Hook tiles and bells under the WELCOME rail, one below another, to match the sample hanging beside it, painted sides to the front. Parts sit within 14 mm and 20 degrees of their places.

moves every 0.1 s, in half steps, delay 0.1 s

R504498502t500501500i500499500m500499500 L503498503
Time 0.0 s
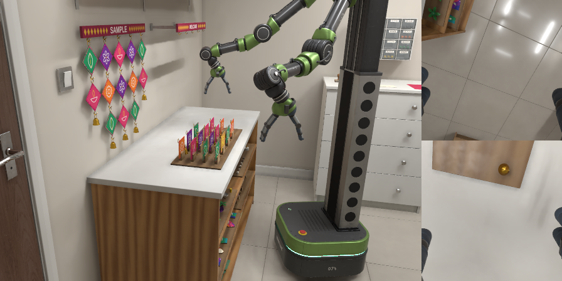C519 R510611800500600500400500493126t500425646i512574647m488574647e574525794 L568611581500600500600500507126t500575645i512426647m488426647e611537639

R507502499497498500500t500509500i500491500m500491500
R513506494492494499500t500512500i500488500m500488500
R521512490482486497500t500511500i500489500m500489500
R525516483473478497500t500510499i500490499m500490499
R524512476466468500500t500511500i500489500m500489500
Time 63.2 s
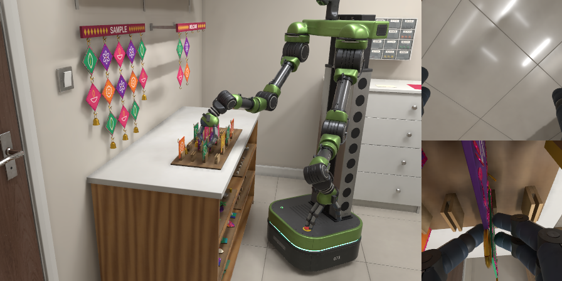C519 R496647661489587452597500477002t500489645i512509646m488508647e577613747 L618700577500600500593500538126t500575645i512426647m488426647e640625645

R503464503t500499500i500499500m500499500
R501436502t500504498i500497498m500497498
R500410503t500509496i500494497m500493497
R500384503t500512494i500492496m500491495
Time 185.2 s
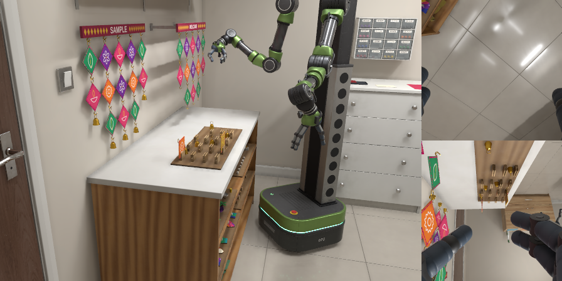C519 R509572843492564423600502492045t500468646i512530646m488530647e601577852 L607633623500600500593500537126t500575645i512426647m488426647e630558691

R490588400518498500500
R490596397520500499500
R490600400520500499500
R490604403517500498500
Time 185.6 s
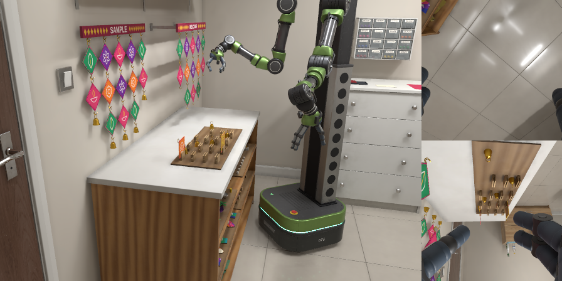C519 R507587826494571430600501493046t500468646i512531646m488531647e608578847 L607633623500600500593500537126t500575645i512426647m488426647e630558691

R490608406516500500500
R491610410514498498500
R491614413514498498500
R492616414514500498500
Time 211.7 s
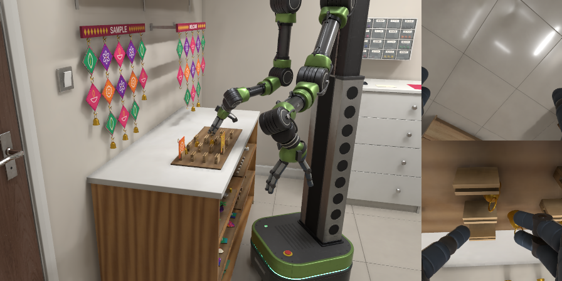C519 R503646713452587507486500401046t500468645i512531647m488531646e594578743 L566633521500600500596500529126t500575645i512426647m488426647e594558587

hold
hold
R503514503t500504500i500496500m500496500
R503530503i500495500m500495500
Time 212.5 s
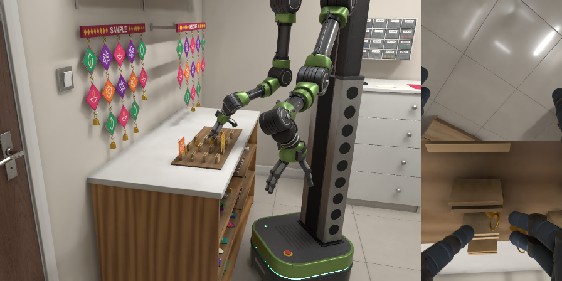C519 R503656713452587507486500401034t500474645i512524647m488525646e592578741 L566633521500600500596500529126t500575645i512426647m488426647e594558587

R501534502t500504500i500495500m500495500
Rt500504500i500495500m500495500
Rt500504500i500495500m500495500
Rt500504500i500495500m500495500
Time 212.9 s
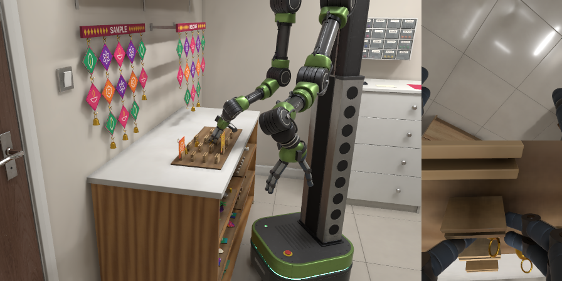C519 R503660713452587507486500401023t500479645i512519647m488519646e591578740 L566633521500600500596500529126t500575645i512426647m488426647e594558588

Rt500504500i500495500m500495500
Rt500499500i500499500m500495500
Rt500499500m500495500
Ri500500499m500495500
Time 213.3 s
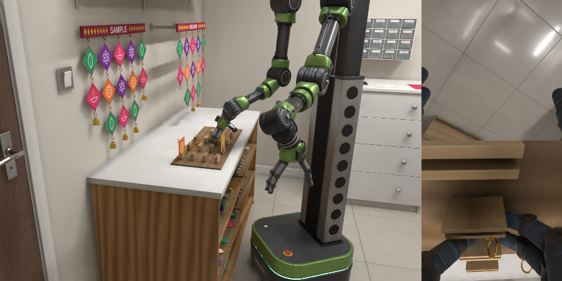C519 R503660713452587507486500401019t500479645i512517647m488513647e591578740 L566633521500600500596500529126t500575645i512426647m488426647e594558588

Rm500495500
Ri500499500m500499500
Rt500504499i500496499m500498499
Rt500507498i500495499m500497498
Rm500496498
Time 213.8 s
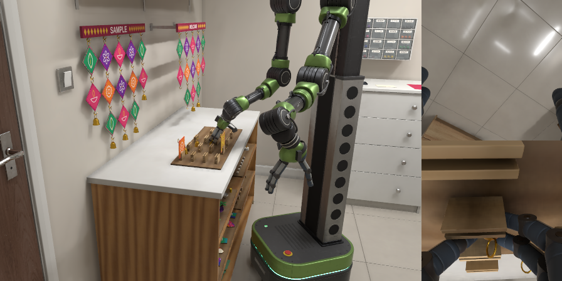C519 R503660713452587507486500401017t500480645i512516646m488511647e591578740 L566633521500600500596500529126t500575645i512426647m488426647e594558588

Rt500507498i500494498m500495498
R501490502
R501476502
R501452504
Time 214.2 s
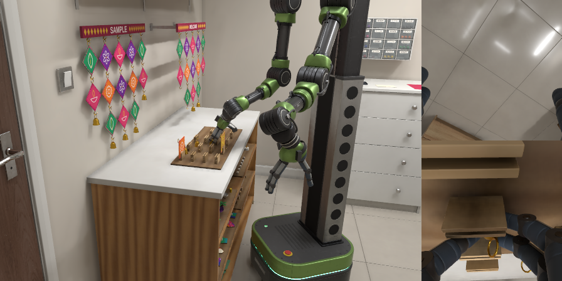C519 R503659713452587507486500401016t500481645i512516646m488511646e591578741 L566633521500600500596500529126t500575645i512426647m488426647e594558588

R501426507
R495420531500504500500
R488438569500514500500
R478466606500524500500t500507498i500493498m500494498
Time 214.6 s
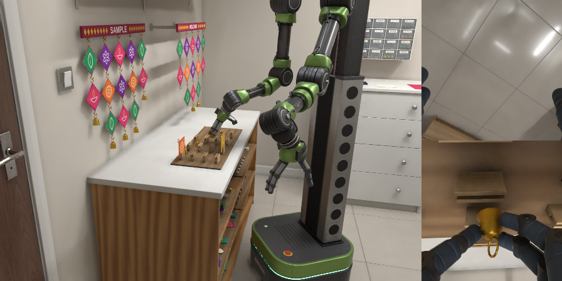C519 R502647717452587508484500401016t500481645i512516646m488511646e595578744 L566633521500600500596500529126t500575645i512426647m488426647e594558588

R473490627500530500500t500506498m500495498
R472502636500530500500t500507498
R472508638500530500500i500493498m500494498
R473510640501530502500t500509497i500492497m500493497
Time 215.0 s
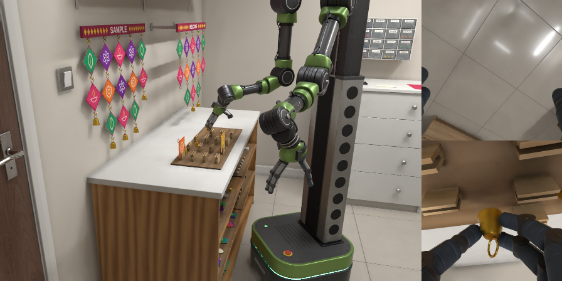C519 R498646738455588515468499405015t500481645i512516646m488511646e596578743 L566633521500600500596500529126t500575645i512426647m488426647e594558587

R473510640501532502500i500491497
R473516637501532502500t500510497
R474522631500530500500
R478536606500524500500
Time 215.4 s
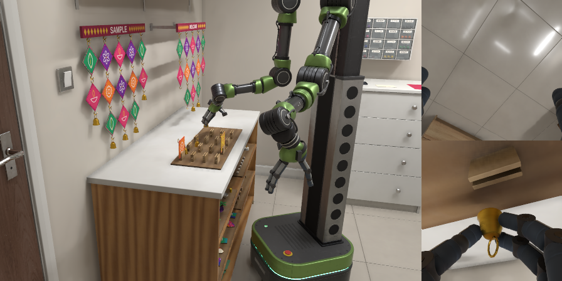C519 R493649761458588523451499413015t500481645i512516646m488510646e592578742 L566633521500600500596500529126t500575645i512426647m488426647e594558587

R487554567501516502500
R495560534
R499552511
R501534504
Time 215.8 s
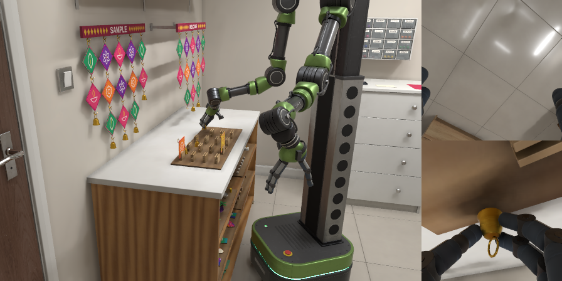C519 R491658770459587526445500416015t500481645i512516646m488510646e586578742 L566633521500600500596500529126t500575645i512426647m488426647e594558587

R501518502500500500500t500506498i500493498m500496499
hold
hold
hold
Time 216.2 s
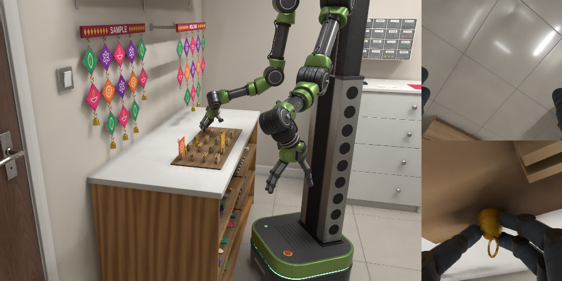C519 R491660770459587526445500416015t500481645i512516646m488510646e585578742 L566633521500600500596500529126t500575645i512426647m488426647e594558588

Rt500503499i500497499m500498499
R501500502t500501500i500499500m500501500
Rt500499500i500502500m500502500
R501500502500498500500t500497500i500503500m500503500
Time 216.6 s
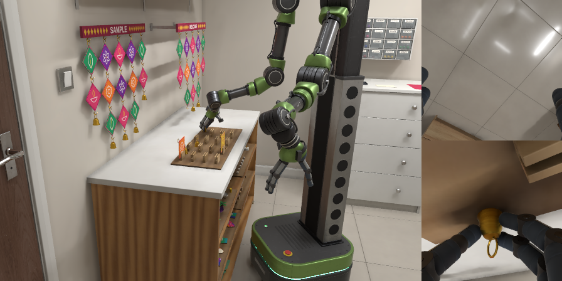C519 R491660770459587526445500416017t500480645i512517647m488512646e585578742 L566633521500600500596500529126t500575645i512426647m488426647e594558587

R501500502500486500500t500496500i500504500m500504500
R503500503500472500500t500492500i500508500m500512500
R505500503500460500500t500494500m500512500
R505500503500456500500t500498500
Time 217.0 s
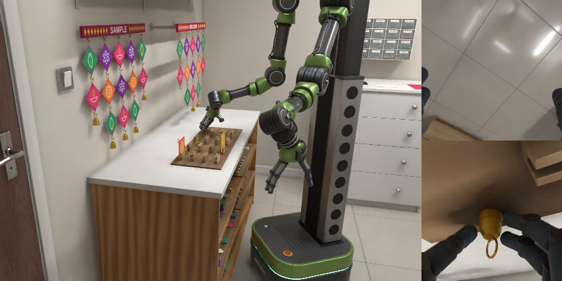C519 R491660770456588521456500410032t500473645i512523647m488521646e588578743 L566633521500600500596500529126t500575645i512426647m488426647e594558587

R505498503500454500500
R503498503501454502500
R501500504501454502500
R502500506501456502500
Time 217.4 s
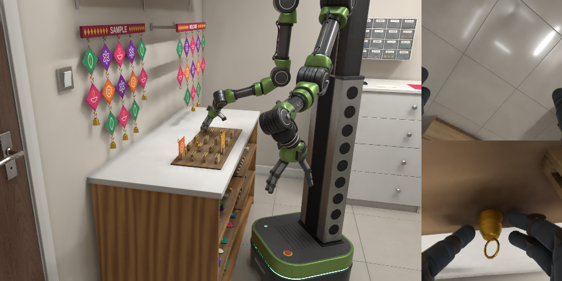C519 R492660770453588509481500402035t500474645i512525647m488525646e595578742 L566633521500600500596500529126t500575645i512426647m488426647e594558587

R502500506500456500500
R504500505498456501500
R502500506498454501500
R502500506498454501500
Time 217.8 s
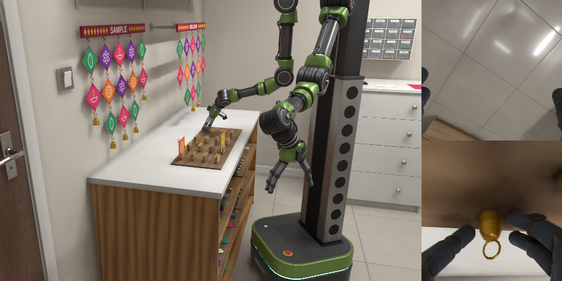C519 R492660770452588496507500400035t500474645i512525647m488525646e599578742 L566633521500600500596500529126t500575645i512426647m488426647e594558587

R502500506500454500500
R501500504500456500500
R501500504501456502500
R500498506501458502500
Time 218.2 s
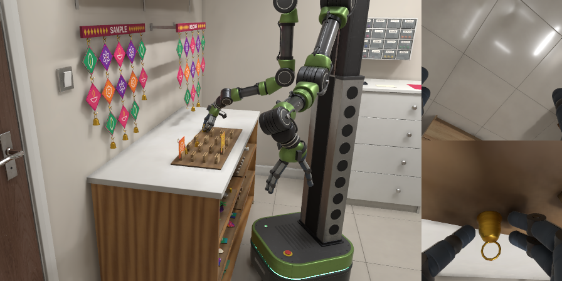C519 R492660770455588484533499406035t500474645i512525647m488525646e600578741 L566633521500600500596500529126t500575645i512426647m488426647e594558587

R500498506501470502500
R500498506
R501500504500494500500
hold
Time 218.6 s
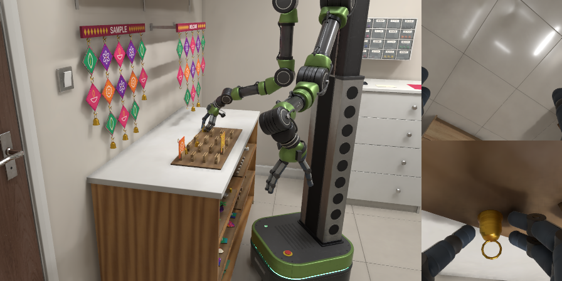C519 R492660771457588478545500411035t500474645i512525647m488525646e599578741 L566633521500600500596500529126t500575645i512426647m488426647e594558587

hold
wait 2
R500496503t500505500i500495500m500495500
R500494506
R500496506i500495500
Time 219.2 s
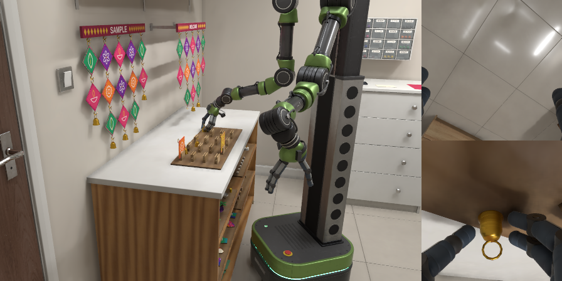C519 R492660771457588478545500411031t500476645i512523647m488523646e599578741 L566633521500600500596500529126t500575645i512426647m488426647e594558587

Rt500505500i500495500m500495500
Ri500495500m500495500
Rt500504500i500495500
R501500502t500505500i500495500m500495500
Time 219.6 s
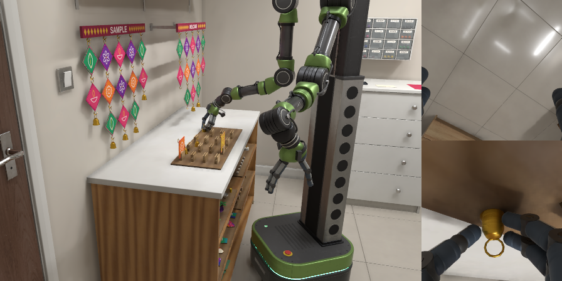C519 R492660771457588478545500411020t500481645i512518647m488518646e599578741 L566633521500600500596500529126t500575645i512426647m488426647e594558587

Rt500499500i500499500m500495500
Rt500499500
Rt500503499i500497499m500499500
Rt500509498i500494498m500498499
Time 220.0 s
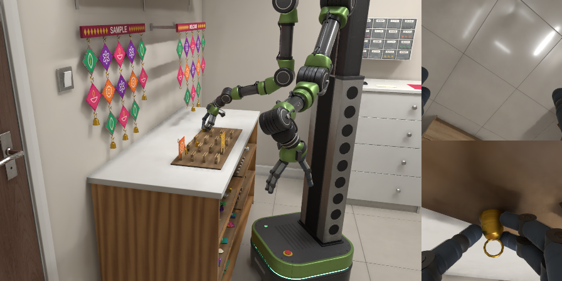C519 R492660771457588478545500411018t500481646i512517647m488514647e599578741 L566633521500600500596500529126t500575645i512426647m488426647e594558587

Rt500511497i500493498m500496498
Rt500509497i500493498
Rm500494498
hold
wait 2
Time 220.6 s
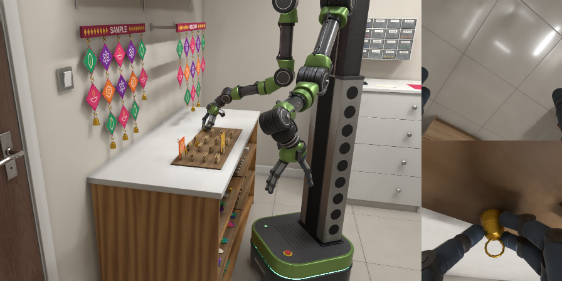C519 R492660771457588478545500411015t500484645i512516647m488515647e599578741 L566633521500600500596500529126t500575645i512426647m488426647e594558587

R501486502
R500468506
R491454523501508502500
R481448548501518502500i500494498m500495498
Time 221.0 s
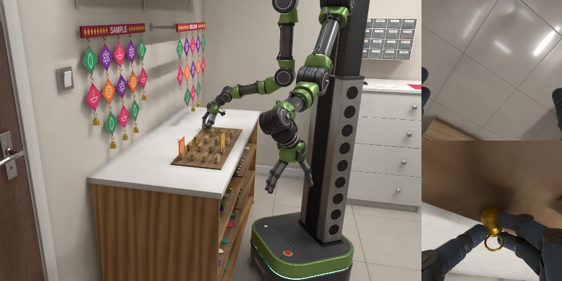C519 R491656772457588479545500410005t500489643i512512646m488511645e600578740 L566633521500600500596500529126t500575645i512426647m488426647e594558587

R470456582504530502500t500501500i500497500m500499500
R460464606507540502500i500499500
R453472623508544501500t500499503i500499502m500499502
R458478610508540501500i500498501
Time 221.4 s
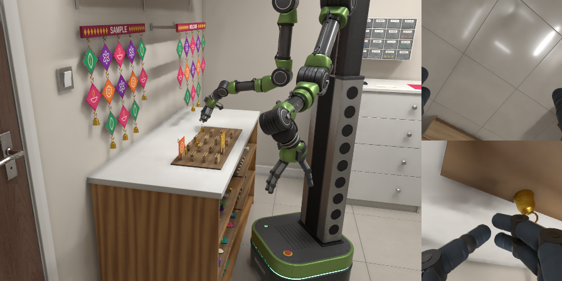C519 R485649787453588490526503403002t500490644i512509646m488510646e593578743 L566633521500600500596500529126t500575645i512426647m488426647e594558587

R474486573506526500500t500501502i500497501m500497501
Rt500504500i500495500m500495500
Rt500501500i500499500m500499500
Rt500505498i500497499m500496499
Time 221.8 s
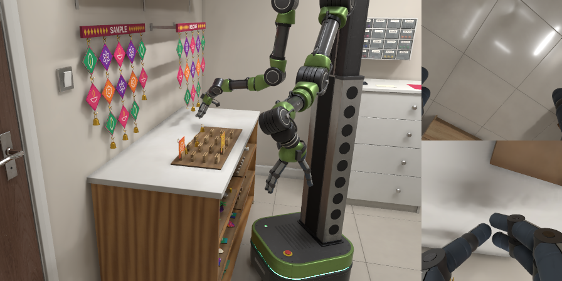C519 R482648797452588498515505401000t500492645i512505647m488506647e587578746 L566633522500600500596500529126t500575645i512426647m488426647e594558587

Rt500509496i500494497m500494497
Rt500511495i500492496m500492496
R502500499500498500500t500507496i500494497m500494497
R505496490500494500500t500496500i500505500m500505500
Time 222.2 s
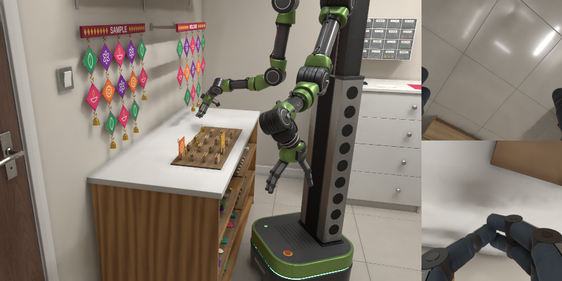C519 R482648797452588498515506401000t500496643i512503645m488504645e587578745 L566633521500600500596500529126t500575645i512426647m488426647e594558587

R507492478498488501500t500482502i500515501m500515501
R514486461497478500500t500477502i500527501m500527501
R518480445497468500500t500476501i500522501m500522501
R522476431496460498500i500516501m500515501
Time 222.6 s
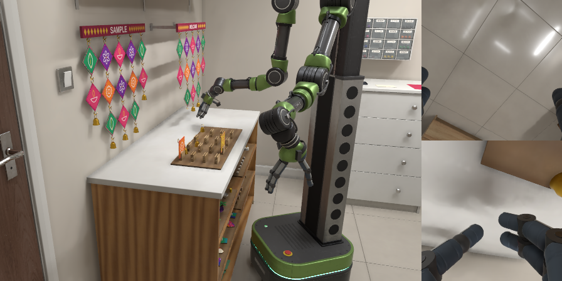C519 R483646791453588492525505403032t500475645i512524646m488524646e591578744 L566633521500600500596500529126t500575645i512426647m488426647e594558587

R524474421496456498500t500492500m500507500
R524474418494454500500i500503500
R521482424494454500500
R519498439494456500500
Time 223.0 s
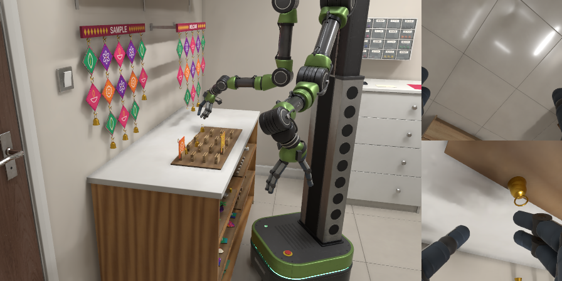C519 R487642777458588478549502413047t500467645i512531647m488531646e598578741 L566633521500600500596500529126t500575645i512426647m488426647e594558587

R511514458496460498500
R507526478496468498500
R503526492497478500500
R503518500
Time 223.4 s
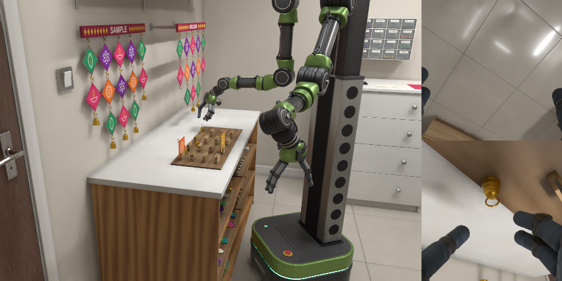C519 R489645771464588469565500424047t500467645i512531647m488531646e598578741 L566633521500600500596500529126t500575645i512426647m488426647e594558587

hold
hold
hold
R498514501t500501500i500498500m500499500
R497530500500498500500t500505500i500495500m500495500
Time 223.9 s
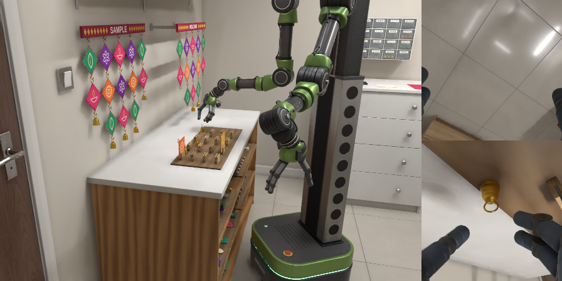C519 R489646771464587468567500425047t500467645i512531647m488531646e597578741 L566633521500600500596500529126t500575645i512426647m488426647e594558587

R497550500
R498560501t500505500i500495500m500495500
R501562502t500505500i500495500m500495500
R503552503t500505500i500495500m500495500
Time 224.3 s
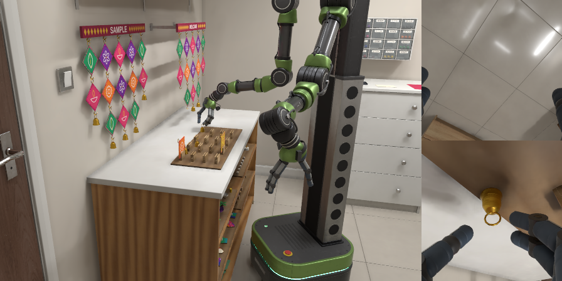C519 R488654771464588467567500426036t500473645i512526647m488526646e594578742 L566633521500600500596500529126t500575645i512426647m488426647e594558587

R501534502t500505500i500495500m500495500
Rt500505500i500495500m500495500
Rt500504500i500495500m500495500
Rt500504500i500495500m500495500
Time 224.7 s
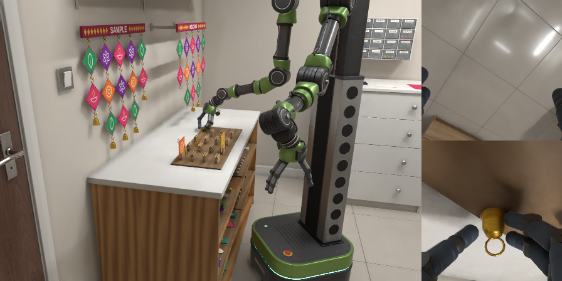C519 R488660771464588467567500426025t500479645i512520647m488521646e593578743 L566633521500600500596500529126t500575645i512426647m488426647e594558587

Rt500504500i500495500m500495500
Rt500502500i500499500m500495500
Rt500499500m500495500
Rm500495500
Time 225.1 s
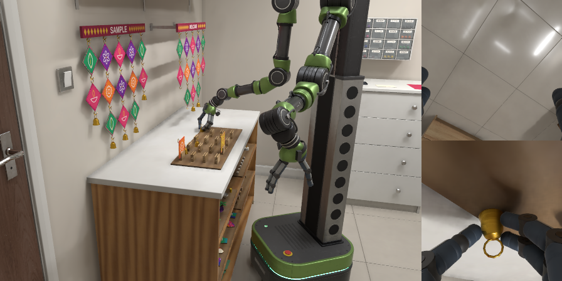C519 R488660771464588467567500426019t500481646i512518647m488515647e593578743 L566633521500600500596500529126t500575645i512426647m488426647e594558587

Rm500495500
Rt500504499i500497499m500499499
Rt500508497i500494498m500498498
Rt500507498i500496499m500499499
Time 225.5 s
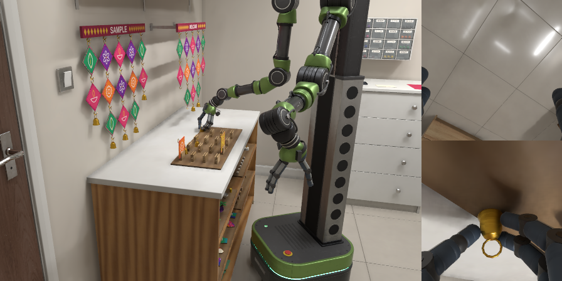C519 R488660771464588467567500426018t500480645i512517647m488513647e593578743 L566633521500600500596500529126t500575645i512426647m488426647e594558587

Rt500507498i500495499m500497499
Rt500507498i500494498m500495498
hold
hold
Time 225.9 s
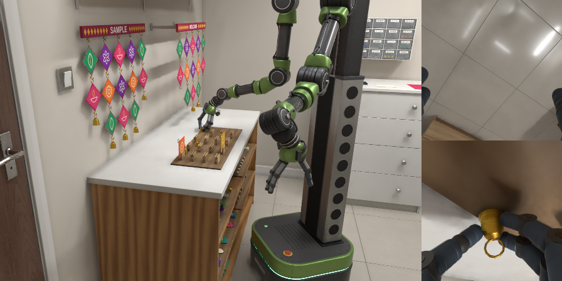C519 R488660771464588467567500426016t500482645i512517647m488513646e593578743 L566633521500600500596500529126t500575645i512426647m488426647e594558587

hold
R501484502
R503466503
R501438504
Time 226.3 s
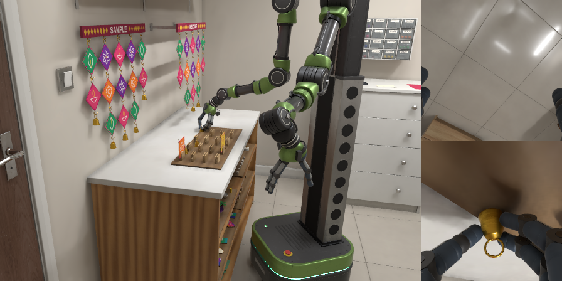C519 R488659771464588467567500426016t500482645i512517646m488513646e594578743 L566633521500600500596500529126t500575645i512426647m488426647e594558587

R499422508500502500500
R495426525500514500500
R490444543500528500500
R484470561498538501500
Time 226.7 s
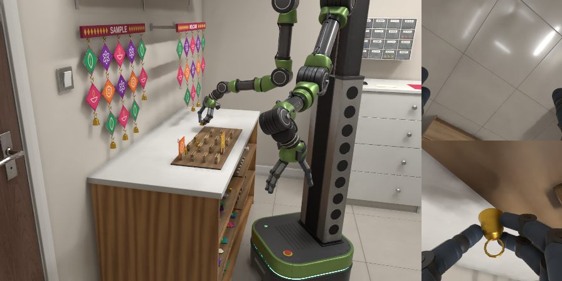C519 R488647773463588469564500424016t500482645i512517646m488513646e596578741 L566633521500600500596500529126t500575645i512426647m488426647e594558587

R479488574498544501500
R479500579500546500500
R479504582500548500500
R479504579500548500500
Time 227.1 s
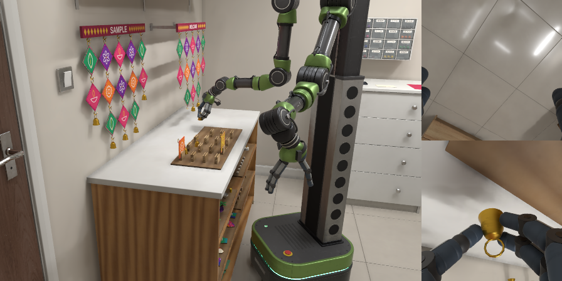C519 R484645785456587479544500410016t500482645i512517646m488513646e591578744 L566633521500600500596500529126t500575645i512426647m488426647e594558587

R477504581500548500500
R474504573502548499500t500507498i500492498
R468502567502546499500t500506498i500493498m500496499
R462500554502542499500
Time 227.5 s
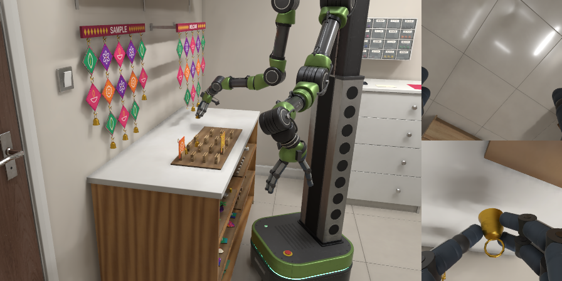C519 R480646798452587491518499402015t500482645i512517647m488513646e584578748 L566633521500600500596500529126t500575645i512426647m488426647e594558587

R460500540500538500500
R463500524501530502500
R469498513501524502500
R481498509
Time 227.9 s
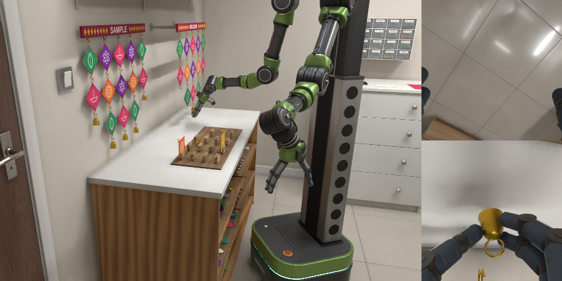C519 R474646805452587501497500400016t500482645i512517647m488513646e575576751 L566633522500600500596500529126t500575645i512426647m488426647e594558587

hold
hold
hold
R497490505502500499500
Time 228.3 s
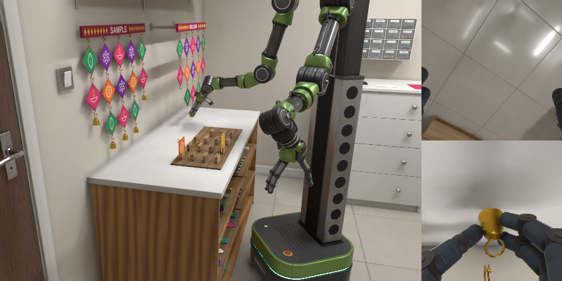C519 R472646805452587504492500400016t500482645i512517647m488513646e574576752 L566633522500600500596500529126t500575645i512426647m488426647e594558588

R492484509
R488478513504500499500
R485478513504500499500
R481484511504500499500
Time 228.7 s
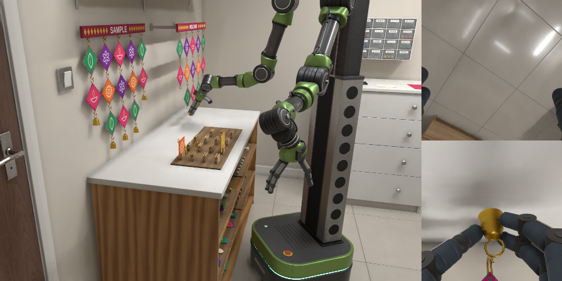C519 R470643807452588506492502400016t500482645i512517647m488513646e572575752 L566633522500600500596500529126t500575645i512426647m488426647e594558587

R478492508
R480502504
R483508504
R488514505
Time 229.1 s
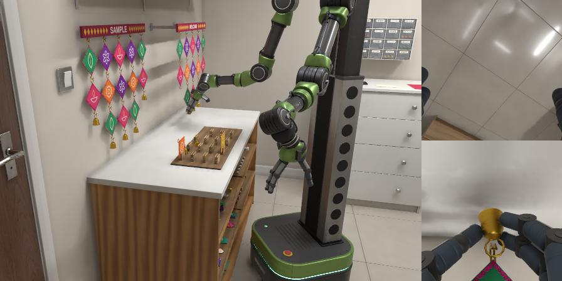C519 R466643808453588507492503400016t500482645i512517647m488513646e568574754 L566633521500600500596500529126t500575645i512426647m488426647e594558587

R493514504
R495510504
hold
R501500502
